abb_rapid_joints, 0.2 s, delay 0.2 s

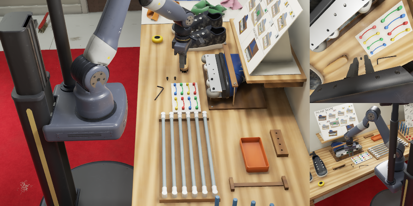R joints -37 39 91 0 51 56, 414 270 106, 0 0 -100, -33 -95 0, 20. Torso joints 464. Base. Camera 326 -1271 1144, -2 78 -63, 100 0 -4
MoveAbsJ [-37.3,38.6,90.6,0.0,50.9,56.4], vmax, fine, tool0;
g_MoveTo 19.6;
Set_torso [463.9];
Set_base [0.0,0.0,0.0];

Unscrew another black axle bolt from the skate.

MoveAbsJ [-27.9,40.8,84.6,0.3,54.8,94.3], vmax, fine, tool0;
Set_base [0.0,-0.1,0.0];
